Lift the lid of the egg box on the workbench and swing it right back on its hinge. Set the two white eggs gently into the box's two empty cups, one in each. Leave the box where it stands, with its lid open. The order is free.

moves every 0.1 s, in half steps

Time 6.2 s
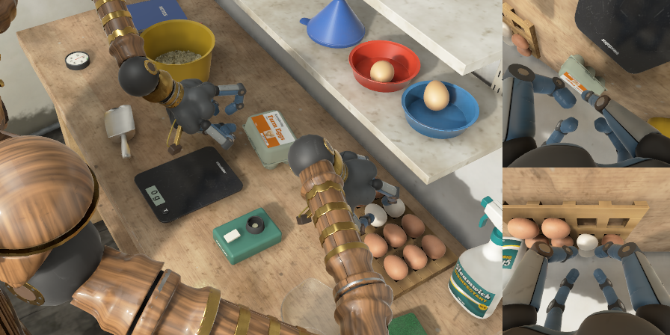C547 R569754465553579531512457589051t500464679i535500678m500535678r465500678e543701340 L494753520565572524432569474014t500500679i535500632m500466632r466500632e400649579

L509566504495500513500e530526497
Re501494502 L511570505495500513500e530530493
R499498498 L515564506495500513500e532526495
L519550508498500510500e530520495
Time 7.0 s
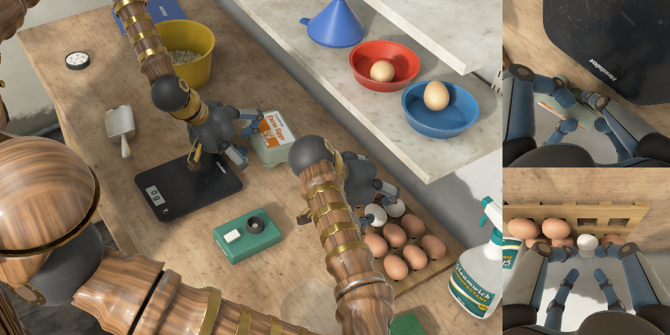C547 R569754465553579531512457589051t500464679i535500678m500535678r465500678e543700339 L502774524555581521425559472014t500500679i535500632m500466632r466500632e410658577

L514492503
L508484502
L503480503
L501478502e505472497
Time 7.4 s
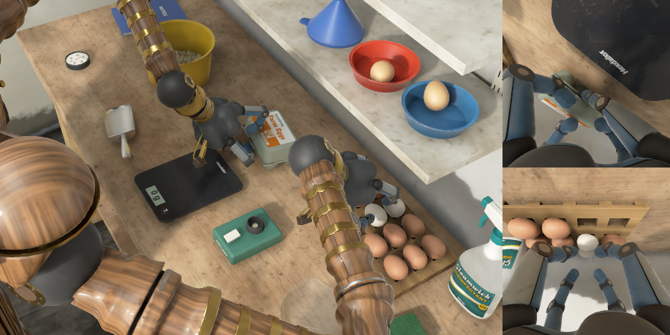C547 R569754465553579531512457589051t500464679i535500678m500535678r465500678e543700339 L504771524555581521425559472015t500500679i535500632m500466632r466500632e411655576

L506474501e507472496
L512468503e503476497
L515464506501500496500e501476496
L521458507502500492500e499474498
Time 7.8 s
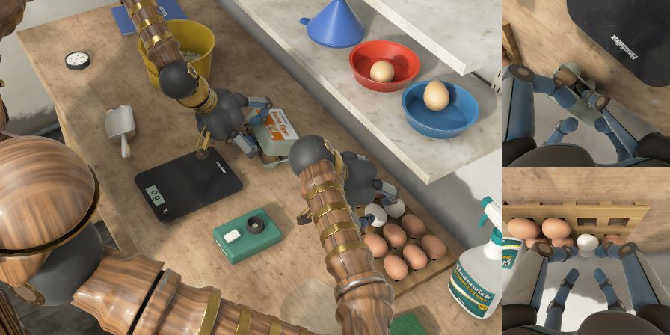C547 R569754465553579531512457589051t500464679i535500678m500535678r465500678e543700339 L507765525556580521425560472015t500500679i535500632m500466632r466500632e411649576

L527450508505500489500e499476498
L532448512505500487500
L540448515505500487500
L547450517505500487500e502486499
